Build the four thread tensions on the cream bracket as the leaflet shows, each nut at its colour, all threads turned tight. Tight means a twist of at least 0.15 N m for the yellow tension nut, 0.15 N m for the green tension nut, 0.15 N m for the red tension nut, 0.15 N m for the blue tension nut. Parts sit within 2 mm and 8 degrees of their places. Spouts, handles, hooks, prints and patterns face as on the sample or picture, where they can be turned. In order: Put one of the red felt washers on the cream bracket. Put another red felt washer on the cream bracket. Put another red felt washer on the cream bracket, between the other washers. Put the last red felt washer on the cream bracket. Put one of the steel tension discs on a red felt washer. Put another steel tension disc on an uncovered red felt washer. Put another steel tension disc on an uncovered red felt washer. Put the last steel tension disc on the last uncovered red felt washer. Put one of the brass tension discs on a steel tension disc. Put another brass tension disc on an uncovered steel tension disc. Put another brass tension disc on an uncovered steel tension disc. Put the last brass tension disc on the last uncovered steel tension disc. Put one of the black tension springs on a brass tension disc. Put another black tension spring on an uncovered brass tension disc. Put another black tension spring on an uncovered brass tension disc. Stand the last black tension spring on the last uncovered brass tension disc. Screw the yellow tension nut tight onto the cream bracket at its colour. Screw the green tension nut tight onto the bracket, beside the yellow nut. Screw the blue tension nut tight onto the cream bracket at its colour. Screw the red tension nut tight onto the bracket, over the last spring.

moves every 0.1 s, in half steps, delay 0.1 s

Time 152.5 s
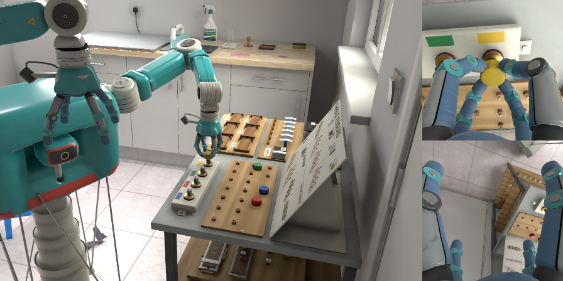C525 R437576419500600500566500575126t500427623i572500623m500572623r428500623e367538409 L498646537500600500456500590024t500519622i519500623m500481622r481500623e478578604

Lt500497499i496501498m500503499r505501498
Lt500501500i500500501m500501500r501500500
L497496500500476500500t500502500i502500500m500498500r498500500
L499498501500432500500t500503500i503500500m500497500r497500500
L499498501501402501500t500503500i503500500m500496500r497500500
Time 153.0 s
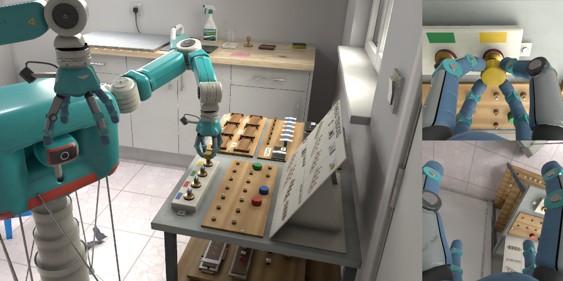C525 R437576419500600500566500575126t500427623i572500623m500572623r428500623e367539409 L498646537500600500436500577028t500522623i520500623m500480623r479500623e478578604

L499498501501392501500t500502500i503500500
L500498500501390499500i503500500r497500500
L500498500501390499500t500501500m500498500
L499496501500392500500
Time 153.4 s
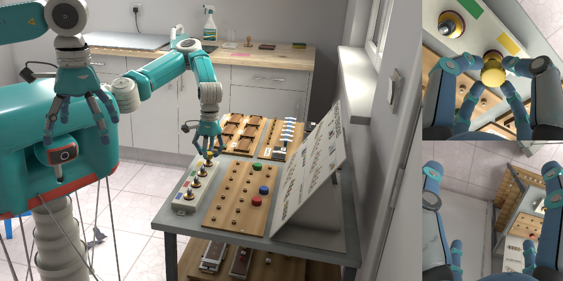C525 R437576419500600500566500575126t500427623i572500623m500572623r428500623e367538409 L498646537500600500400500506033t500524623i524500623m500477623r476500623e478578604

L499496501501392501500
L499498501503392500500t500501500i501500500
L500498500501392499500
L499498501501390499500m500499500
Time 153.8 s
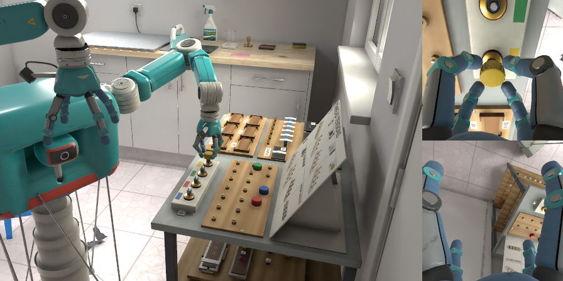C525 R437576419500600500566500575126t500427623i572500623m500572623r428500623e367539409 L498646537500600500427500432035t500525623i525500623m500476623r475500623e478578604

L499498501500390500500
L499498501501392501500
L500498500503392500500
L500496500501392499500
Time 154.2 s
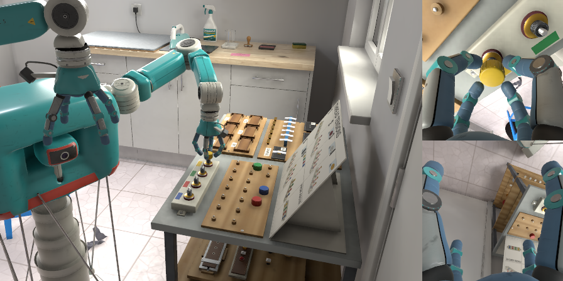C525 R437576419500600500566500575126t500427623i572500623m500572623r428500623e367538409 L498646537500600500500500400036t500525623i525500623m500475623r475500623e478578604

L499496501501390499500
L499498501501390501500
L500498500501392501500
L500498500501392499500
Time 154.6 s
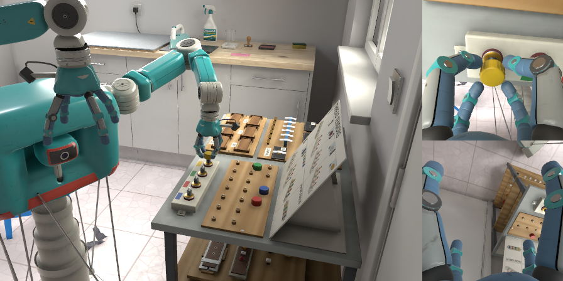C525 R437576419500600500566500575126t500427623i572500623m500572623r428500623e367538409 L498646537499600500573501432036t500525623i525500623m500475623r475500623e478578604

L497498500501392499500
L499496501501392499500
L499496501503390500500
L499498501501390501500
